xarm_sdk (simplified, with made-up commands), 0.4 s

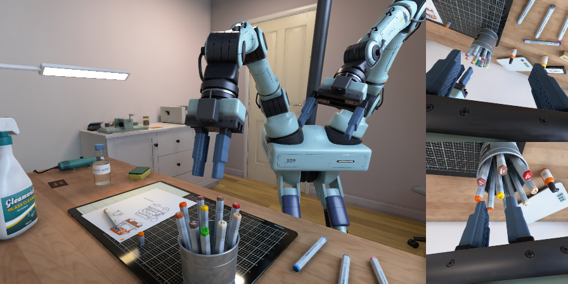R 542 -404 886, 34 -13 -93, 35 93 0, 26. L 377 -147 943, 40 -52 -75, 60 77 -21, 94. Camera 929 -377 1008, -98 -5 -18, -5 100 0
right.set_servo_cartesian([541.5, -404.3, 885.6, 179.9, 21.0, 159.2])
right.set_gripper_position(231)
left.set_servo_cartesian([376.9, -147.1, 942.9, -164.7, 38.5, 151.6])
left.set_gripper_position(850)

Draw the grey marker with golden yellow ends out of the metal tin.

right.set_servo_cartesian([554.1, -404.6, 864.9, 179.8, 21.0, 159.2])
left.set_servo_cartesian([376.9, -147.1, 943.0, -164.8, 38.5, 151.6])
